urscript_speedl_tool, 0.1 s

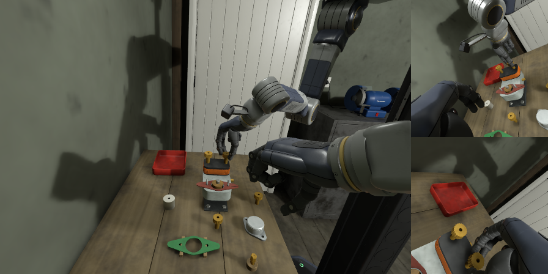R 86 294 565, -1 100 0, -52 -1 86, 21, tips 15 29 125, 24 64 125, 7 65 126, -10 40 66, -21 39 59. L 126 209 276, -17 95 27, 50 31 -80, 55, tips 15 -12 124, 24 -82 125, 6 -82 126, -10 -40 66, -21 -39 60. Base. Camera 430, 2 39 92, 100 -6 0

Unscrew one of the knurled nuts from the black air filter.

speedl(in_tool([0.001, 0.004, 0.000, 0.03, -0.03, -0.83]), a=5) # right
rq_move(240) # right
set_thumb([0.000, 0.071, -0.008]) # right
set_index([0.001, 0.030, -0.008]) # right
set_middle([-0.010, -0.031, -0.009]) # right
set_ring([0.000, 0.000, 0.000]) # right
set_little([0.000, 0.000, 0.000]) # right
speedl(in_tool([0.000, 0.000, 0.000, 0.00, 0.00, 0.00]), a=5) # left
rq_move(108) # left
set_thumb([0.000, 0.000, 0.000]) # left
set_index([0.000, 0.000, 0.000]) # left
set_middle([0.000, 0.000, 0.000]) # left
set_ring([0.000, 0.000, 0.000]) # left
set_little([0.000, 0.000, 0.000]) # left
set_base([0.000, 0.000, 0.00])
